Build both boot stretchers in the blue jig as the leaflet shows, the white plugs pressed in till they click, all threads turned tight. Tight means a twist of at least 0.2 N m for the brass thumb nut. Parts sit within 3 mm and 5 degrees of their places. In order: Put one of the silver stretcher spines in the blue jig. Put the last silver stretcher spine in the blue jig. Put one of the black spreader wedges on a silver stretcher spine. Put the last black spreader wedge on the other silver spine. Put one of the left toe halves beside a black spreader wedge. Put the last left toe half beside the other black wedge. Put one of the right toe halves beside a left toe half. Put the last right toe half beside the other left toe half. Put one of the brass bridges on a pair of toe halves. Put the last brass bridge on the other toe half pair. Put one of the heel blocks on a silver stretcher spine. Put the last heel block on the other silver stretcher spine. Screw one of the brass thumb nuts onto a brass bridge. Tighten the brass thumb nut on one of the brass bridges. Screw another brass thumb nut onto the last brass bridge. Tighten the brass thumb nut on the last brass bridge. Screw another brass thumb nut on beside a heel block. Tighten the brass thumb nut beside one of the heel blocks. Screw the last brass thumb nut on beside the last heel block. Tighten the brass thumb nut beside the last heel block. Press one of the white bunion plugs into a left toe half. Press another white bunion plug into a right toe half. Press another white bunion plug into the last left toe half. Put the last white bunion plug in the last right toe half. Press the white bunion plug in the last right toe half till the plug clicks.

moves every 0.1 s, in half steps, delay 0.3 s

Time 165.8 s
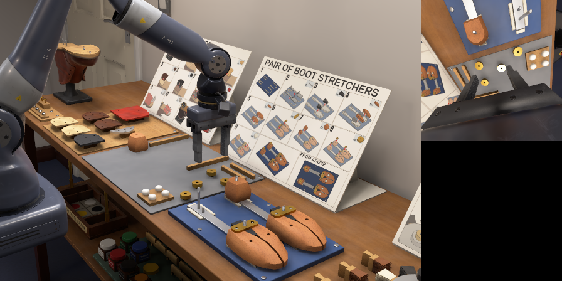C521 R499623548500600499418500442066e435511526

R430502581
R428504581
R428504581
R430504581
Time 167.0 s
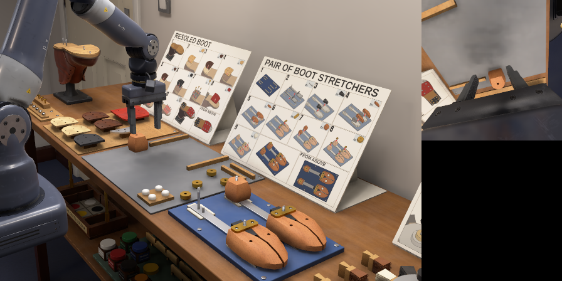C521 R454625601500600499418500442066e417512549

hold
hold
R500498498
hold
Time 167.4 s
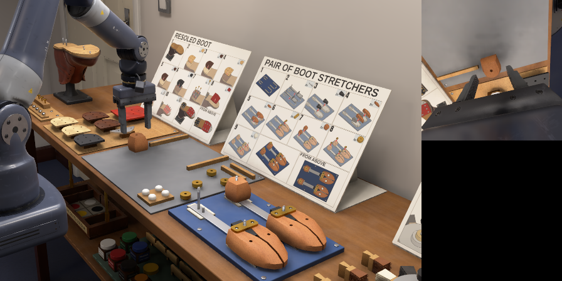C521 R449628606500600499418499442066e417513552

hold
R501498496
hold
hold
hold
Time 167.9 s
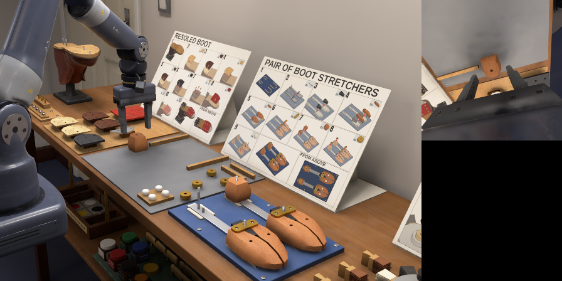C521 R449628606500600499418500442066e417513552

R500506498500498502500
R500512498
R500522498
R500530498
R500532498
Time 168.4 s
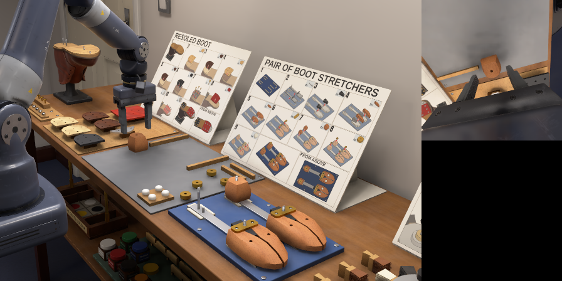C521 R449629606499600499419499442066e417514552

R500528498
R500524498
R500516500
hold
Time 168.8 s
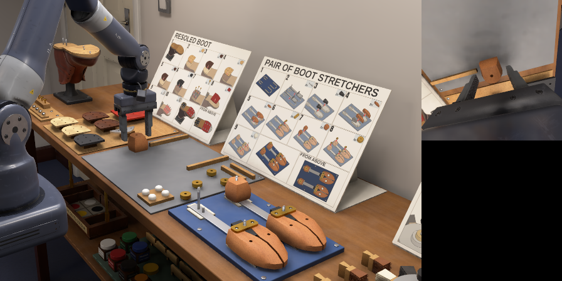C521 R449636606499600499419499442066e419516555

R500500498
R500498498500500500460
R500498498500500500460
R500498498500500500460
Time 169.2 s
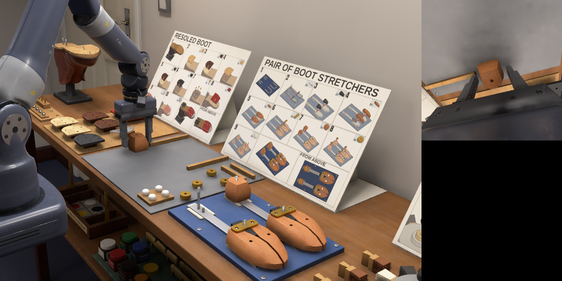C521 R449639606499600499419499442066e420517557

R500498498502500500460
R500498498502500500490
R500500498500500500490
R500500498500500500490
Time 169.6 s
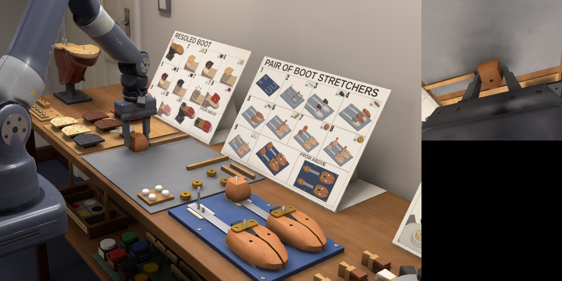C521 R449639606499600499419499442049e420517557

hold
hold
hold
hold
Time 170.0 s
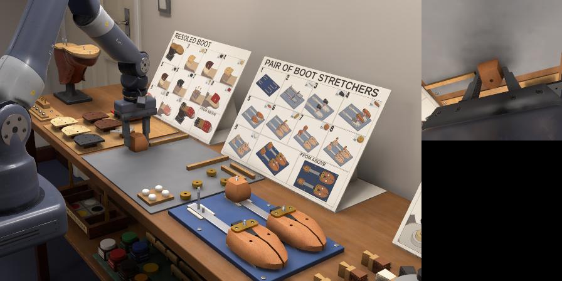C521 R449639606499600499419499442049e420517557

R505486491
R511472482
R527466457
R543468432
R553472416
R556478410
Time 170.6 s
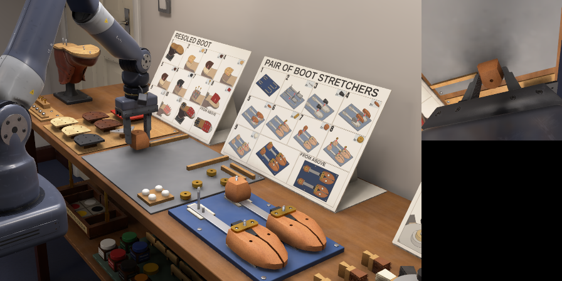C521 R452634602499600500419499442049e420514552

R558480409
R558482411
R556482410
R556482410
